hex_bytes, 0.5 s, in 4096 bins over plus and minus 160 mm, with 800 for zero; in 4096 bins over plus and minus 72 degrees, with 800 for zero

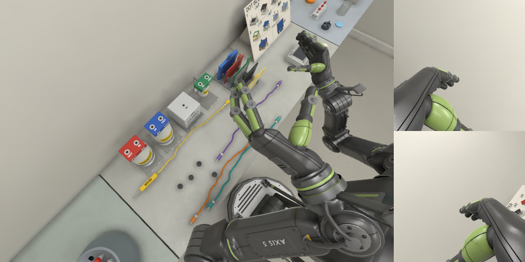R 321 461 442, -94 -16 30, 34 -35 87, 96, tips 15 -12 123, 21 106 124, 4 106 125, -13 107 122, -28 104 102. L 125 254 162, 9 -11 99, 100 1 -8, 96, tips 15 12 123, 21 -106 124, 4 -106 125, -13 -107 122, -28 -104 102. Base. Camera 1670, -2 94 34, 100 2 0

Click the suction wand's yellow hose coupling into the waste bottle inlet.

80C7F18038017FF8000008008008008008008008008008008008008008008008008047FC7EB8008007FF000800800800800800800800800800800800800800800800A82AF281A
